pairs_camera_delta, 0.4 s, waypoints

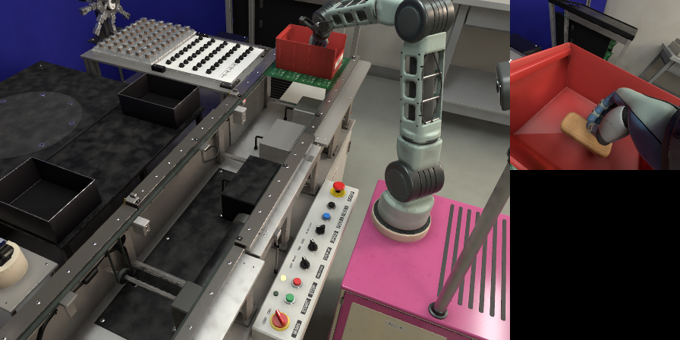R 207 -453 1641, -37 70 62, 36 -50 78, 0, tips 14 37 100, 17 46 103, 3 49 103, -10 54 101, -23 51 92. Camera 1687, 1 -75 -66

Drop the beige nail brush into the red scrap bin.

position x=+0 y=+0 z=+0 grip=+19 thumb thumb_x=-1 thumb_y=-17 thumb_z=+4 index index_x=+1 index_y=+11 index_z=+2 middle middle_x=+0 middle_y=+9 middle_z=+2 ring ring_x=-1 ring_y=+3 ring_z=+1 little little_x=+0 little_y=+4 little_z=+0
